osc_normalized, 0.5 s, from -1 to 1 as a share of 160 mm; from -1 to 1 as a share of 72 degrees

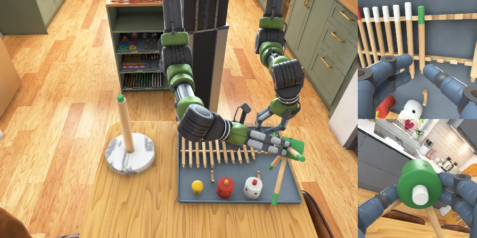R 719 -109 1212, 60 79 -6, 61 -41 68, 42, tips 0 -28 144, 12 32 147, -12 30 146. L 536 -13 1064, -15 -33 -93, 41 84 -36, 13, tips 0 16 146, 12 -14 147, -12 -15 146. Base. Camera 1083 -509 1762, -68 23 -69, 31 95 0

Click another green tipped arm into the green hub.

[-0.006, 0.001, -0.001, -0.110, -0.141, 0.013, 0.57, 0.000, 0.000, 0.000, 0.000, 0.000, 0.000, 0.000, 0.000, 0.000, -0.105, -0.067, -0.213, 0.062, -0.019, 0.061, 0.79, 0.000, 0.000, 0.000, 0.000, 0.000, 0.000, 0.000, 0.000, 0.000, 0.000, 0.000, 0.000]
